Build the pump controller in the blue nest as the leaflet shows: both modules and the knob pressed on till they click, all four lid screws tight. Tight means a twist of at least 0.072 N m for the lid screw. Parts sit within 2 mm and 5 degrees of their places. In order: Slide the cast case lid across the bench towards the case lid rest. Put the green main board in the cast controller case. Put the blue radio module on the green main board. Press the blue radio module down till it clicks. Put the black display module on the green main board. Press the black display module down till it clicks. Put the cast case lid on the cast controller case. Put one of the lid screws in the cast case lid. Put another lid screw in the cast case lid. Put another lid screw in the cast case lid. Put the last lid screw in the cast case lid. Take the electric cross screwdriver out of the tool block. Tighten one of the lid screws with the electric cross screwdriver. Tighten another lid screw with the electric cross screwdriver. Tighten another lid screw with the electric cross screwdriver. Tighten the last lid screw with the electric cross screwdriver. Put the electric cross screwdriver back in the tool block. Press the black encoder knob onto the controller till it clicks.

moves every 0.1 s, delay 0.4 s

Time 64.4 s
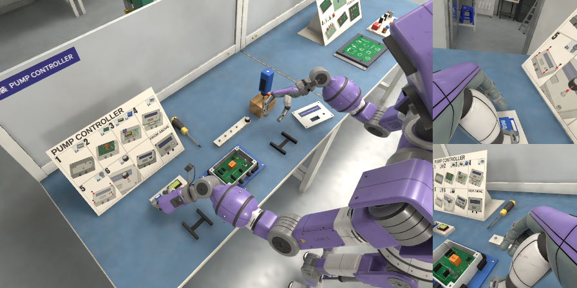C553 R552711441465571439414500550040t515519624i521574625m504574625r488575622e652707428 L443742370448570549570502572021t515478625i515428625m507456574r490460567e547703322

hold
Lt499493499i500504500
hold
Lt499494500i500504500
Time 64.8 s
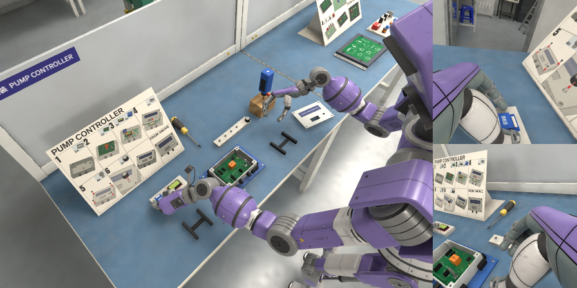C553 R552711441464571439414500550040t515519624i521574625m504574625r488575622e652707428 L443744370448570549570501572021t516478625i515428625m507456574r490460567e546703321

Lt499496500i500504500
Li500504500
L499500500t498496500i500504500
Lt499498499i500502499r500500499
Lt499495498i501505498m500500498r500500497
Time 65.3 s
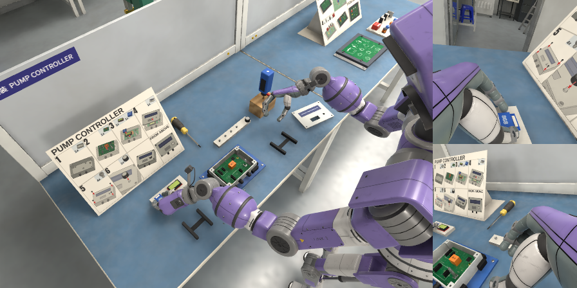C553 R552711441465571439414500550040t515519624i521574625m504574625r488575622e652707428 L443744370448570549570501572013t516472624i515432625m507456574r490460567e546703321

L500500500m500500497
Lt499496499i500503500m500500497r500500497
Li500503500m500500497r500500497
Lm500500497
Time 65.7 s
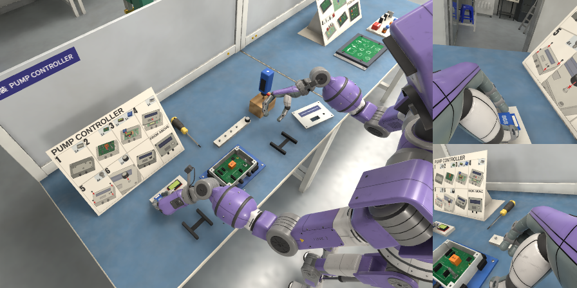C553 R552711441465571439414500550040t515519624i521574625m504574625r488575622e652707428 L443744370448570549570501572011t516471624i515435625m507456574r490460565e546703321

Lr500499498
hold
hold
hold
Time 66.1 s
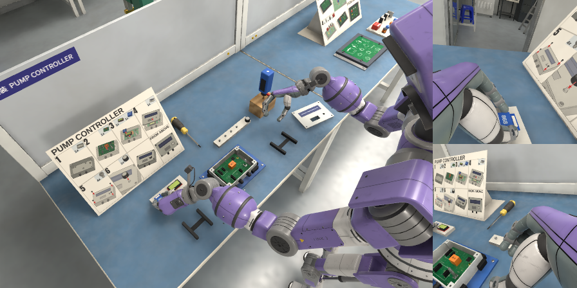C553 R552711441465571439414500550040t515519624i521574625m504574625r488575622e652707428 L443744370448570549570502572011t516471624i515434625m507456569r490460561e546703321

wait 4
Lt501496499
hold
hold
L500496500
L500493500
L500492500
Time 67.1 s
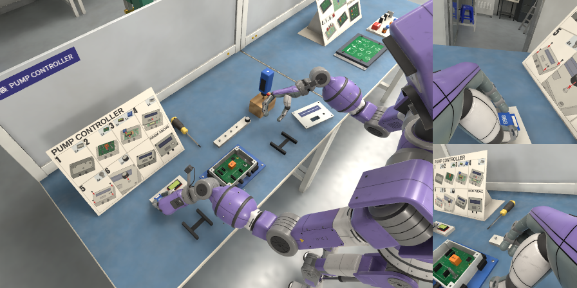C553 R552711441465571439414500550040t515519624i521574625m504574625r488575622e652707428 L443744370448570549570502572011t516471624i515434625m507456568r490459561e546703321

L500491500
L500489500
L500490500
L500494500
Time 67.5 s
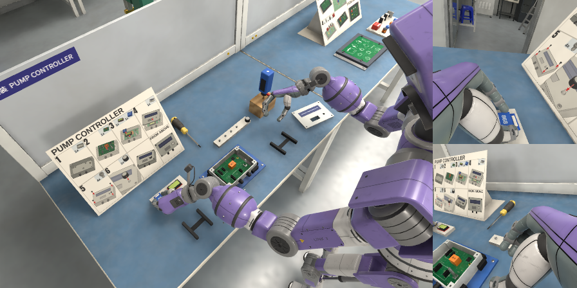C553 R552711441465571439414500550040t515519624i521574625m504574625r488575622e652707428 L443742370448570549570502572011t516471624i515434625m507456568r490459561e546703321

hold
hold
L500494500
L502487501
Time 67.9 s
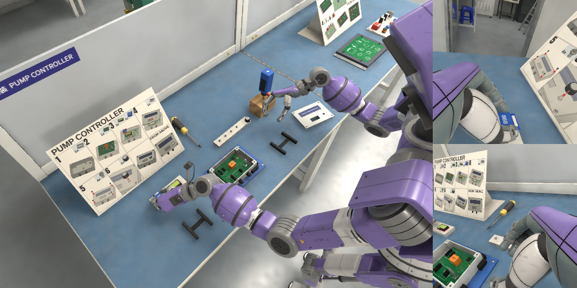C553 R552711441465571439414500550040t515519624i521574625m504574625r488575622e652707428 L443738370448570549570502572011t516471624i515434625m507456568r490459561e546703320

L509481504
L518480508
L530486515e510507495
L539495520499500500500e512508494
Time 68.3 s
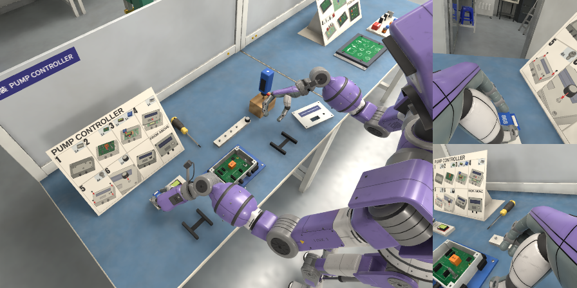C553 R552711441465571439414500550040t515519624i521574625m504574625r488575622e651707428 L444735371448570549570502572011t516471624i515434625m507456568r490459561e546703320

L544499521499499500500i501505499e513508496
L546501522t501495500m500500499r500500499e512507497
L546501523t501494499i501506498m500500498e508505498
L545501523i500507498r500499498e505503500
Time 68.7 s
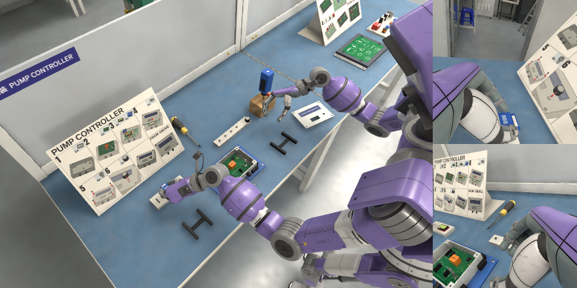C553 R552711441465571439414500550040t515519624i521574625m504574625r488575622e652707428 L456729376448571548570502572011t516471624i515434625m507456568r490459560e551706318

L546501523500499499500t501493498m500500498e505502503
L547500523r500499498e503501506
L546500522m500500498e507502509
L542502520499500500500e513504513
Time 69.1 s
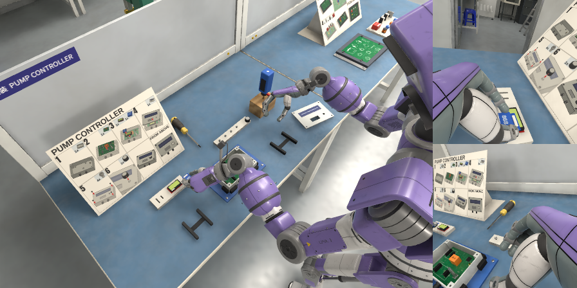C553 R552711441465571439414500550040t515519624i521574625m504574625r488575622e652707428 L476729386448571548569502572011t516471624i515435625m507456567r490459559e555709317

L534507517
L525512513t500494499i501505499
L513514507t500496499i500504499m499500501r500500501
L505513502m499500502r500501502
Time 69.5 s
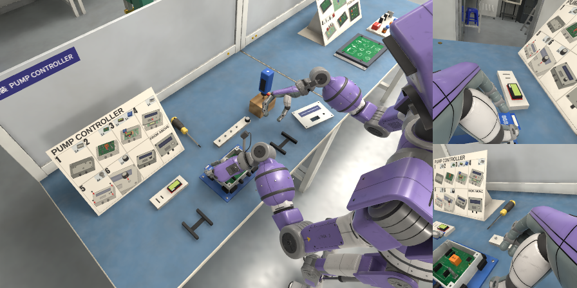C553 R552711441465571439414500550040t515519624i521574625m504574625r488575622e651707428 L495729395448571547568502573010t517471624i515435625m507456565r490458557e559710321

L500508500500500499500m500500503
Lr500501502
hold
hold
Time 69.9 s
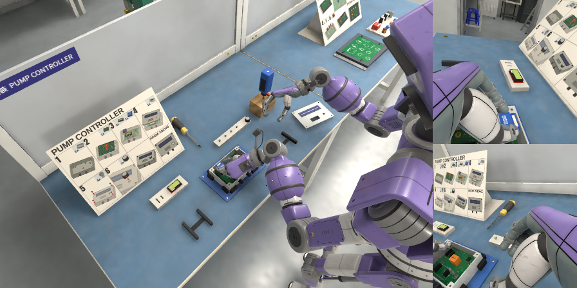C553 R552711441465571439414500550040t515519624i521574625m504574625r488575622e652707428 L502735399448571547568503573011t517471624i515435625m506456565r490458558e563712323

L500503499
L501505500500501499500
L501507500500502499500
L500506500499502499500
hold
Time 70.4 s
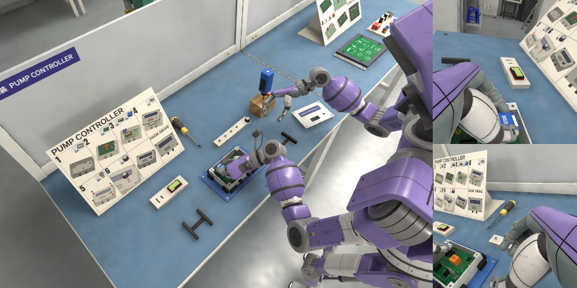C553 R552711441465571439414500550040t515519624i521574625m504574625r488575622e652707428 L502736399448572547568502573011t517471624i515435625m507456567r490459560e564712323

hold
L500500500
hold
hold
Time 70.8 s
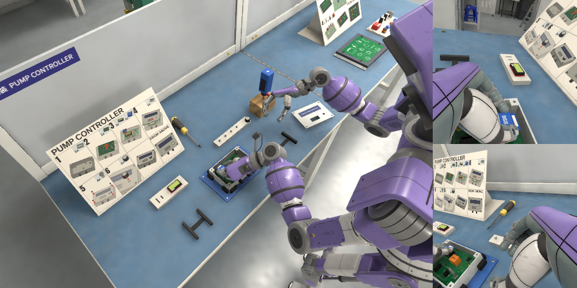C553 R552711441465571439414500550040t515519624i521574625m504574625r488575622e652707428 L502738399450573547570502571011t517471624i515435625m507456567r490459560e564712323

L500501500501501500500
L500502500501501499500
L500502499
L500503500
L500504500
hold
L501502500
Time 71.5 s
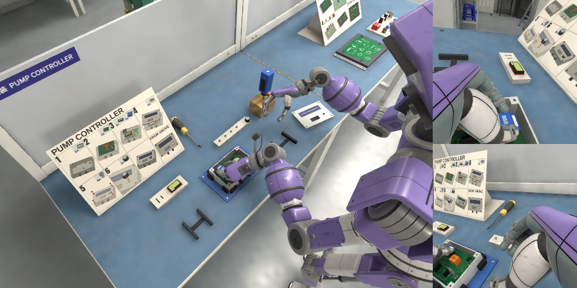C553 R552711441465571439414500550040t515519624i521574625m504574625r488575622e652707428 L502739399451573548571500571011t517471624i515435625m507456567r490459560e564712322

hold
Lt499495499i501505499
Lt499494499i501506499
Lt499490498i501510498r500500499
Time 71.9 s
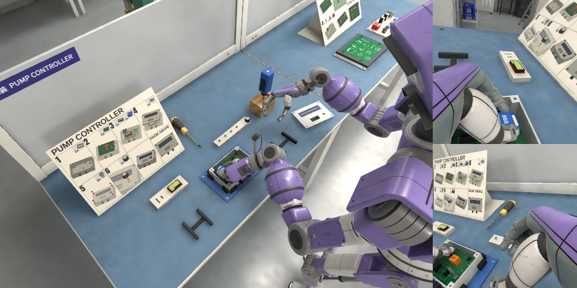C553 R552711441465571439414500550040t515519624i521574625m504574625r488575622e652707428 L502740399451573548571500571011t517471624i515435625m507456567r490459560e564712322

L500501500t500478493i503522493
L499500500t501478492
Lt500493498i501507498
Lt500501500i500498500r500500501
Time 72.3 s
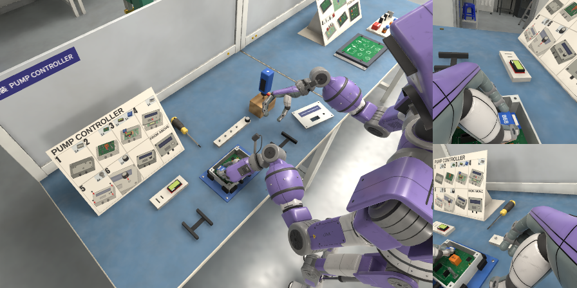C553 R552711441465571439414500550040t515519624i521574625m504574625r488575622e652707428 L502740399451573548571500571010t517471624i515435625m507456567r490459560e564712322

Lt500502500i500498500
Lt500502500i500497500
Lt500503500i500497500
Lt500503500i500497500
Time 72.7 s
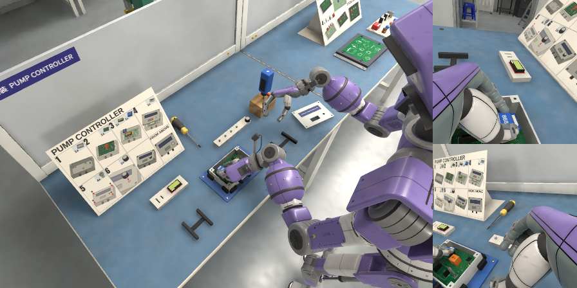C553 R552711441465571439414500550040t515519624i521574625m504574625r488575622e652707428 L502740399451573548571500571010t517470624i515435625m507456567r490459559e564712322

Li500499500
Lt499502500i500499500m500500502r500501503
Lt498502500m500501504r500501504
Lm500501505r500501504
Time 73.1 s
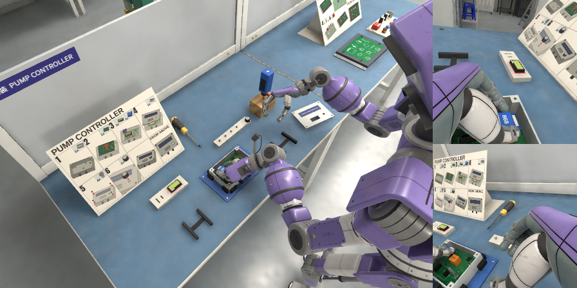C553 R552711441465571439414500550040t515519624i521574625m504574625r488575622e652707428 L502740399451573548571500571015t517474624i515432625m507456567r490459560e564712322

L500497500r500500503
L500494500
L500493500500500501500m499499502
L500493500e496499499
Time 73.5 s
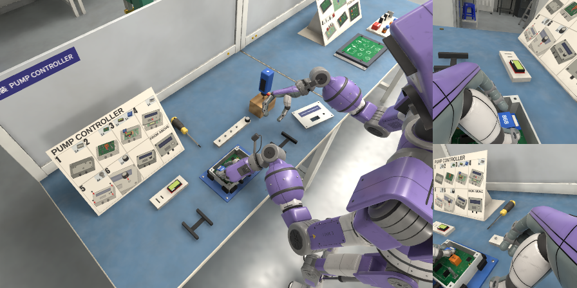C553 R552711441465571439414500550040t515519624i521574625m504574625r488575622e652707428 L502740399451573548571500571018t516476624i515430625m507457571r490460564e564712322

L500494500501499502500e496499499
L500494500501498502500
hold
hold
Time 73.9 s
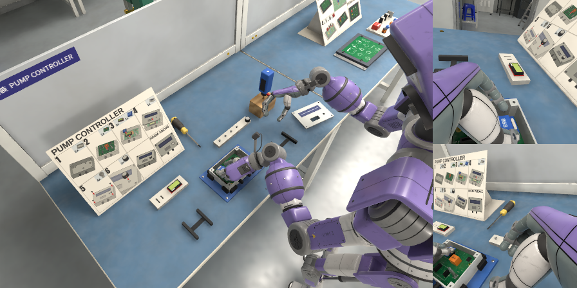C553 R552711441465571439414500550040t515519624i521574625m504574625r488575622e652707428 L502737399451573548571501571019t515477624i515430625m506456574r490460566e563712322

hold
Lt500495500i500505500
hold
Li500505500
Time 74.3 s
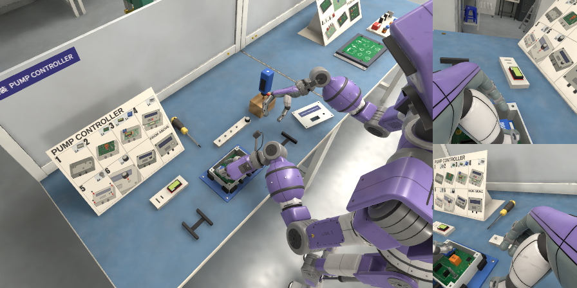C553 R552711441465571439414500550040t515519624i521574625m504574625r488575622e652707428 L502735399449571548569502572019t515477624i515430625m506456574r490460566e563712322

Lt500496500i500505500
Lt499496500i500505500
Lt499496500i500505500
Lt499496500i500505500
Lt500496500i500505500
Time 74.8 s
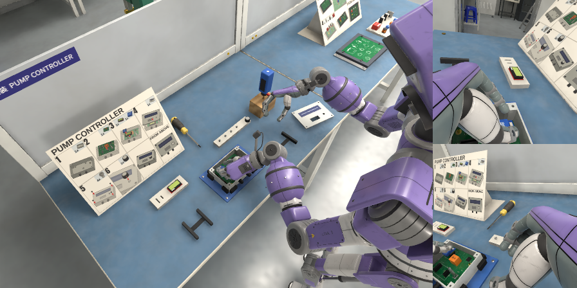C553 R552711441465571439414500550040t515519624i521574625m504574625r488575622e652707428 L502735399449571548569502572011t516471624i515435625m506456574r490460566e563712322

Lt500496500
Lt500499500
Lt501491497i502510496m500500499r500500499
Lt500498500i500501500m500501500r500500501
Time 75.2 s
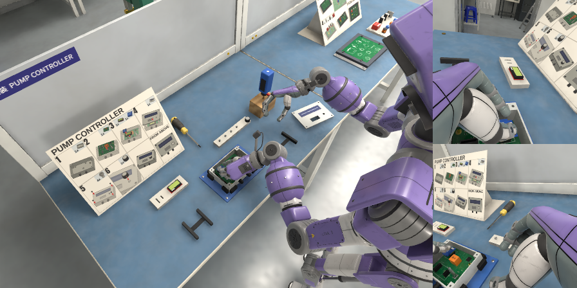C553 R552711441465571439414500550040t515519624i521574625m504574625r488575622e652707428 L502735399449571548569502572003t515466624i516442626m506456574r490460566e563712322

L500501500t501494498i501506498m500500499r500500499
L500504500t501486495i502513495m500500497r500500498
L500507500t500501501i500497501m500500501r500500501
L500507500t501496499i501504499m500500501r500500501
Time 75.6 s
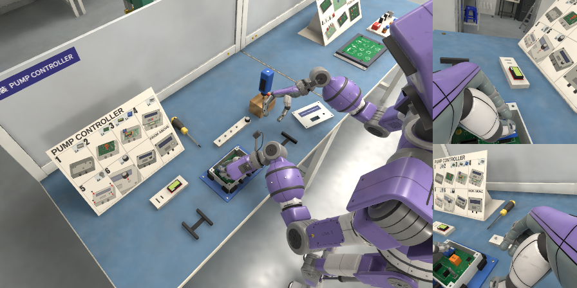C553 R552711441465571439414500550040t515519624i521574625m504574625r488575622e652707428 L502735399449571548569502572000t515461623i517448624m506456574r490460565e563712322

L500505500t500503501i499496501m500500502
L500506500500500500500
L500507500t497504501
L501508499i500497501
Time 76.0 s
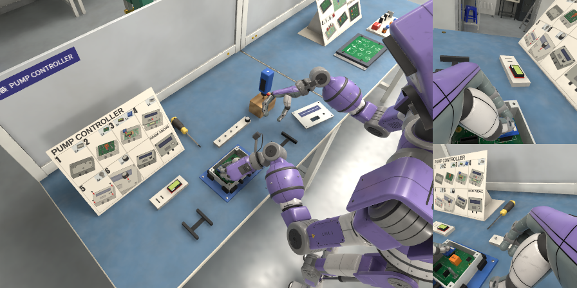C553 R552711441465571439414500550040t515519624i521574625m504574625r488575622e652707428 L502738399449571548569502572000t516460624i517447625m506456574r490460566e563712322

L501509499t496504501i499496501
L500510499i499495502
L500511500
L500513500t495504502i499494502
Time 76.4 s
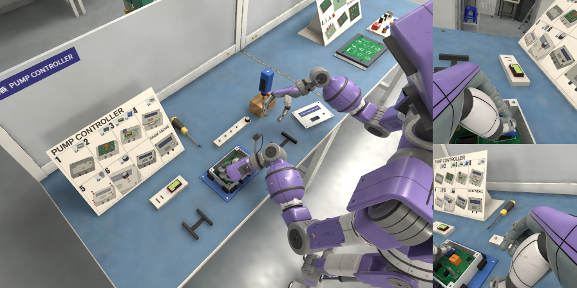C553 R552711441464571439414500550040t515519624i521574625m504574625r488575622e652707428 L502738399448570549569502572000t517461624i517447624m506456574r490460566e564712322

L500513500t494505502i498493502
Li498493502
L498509500t493507501i498493501
L498503500t493508501
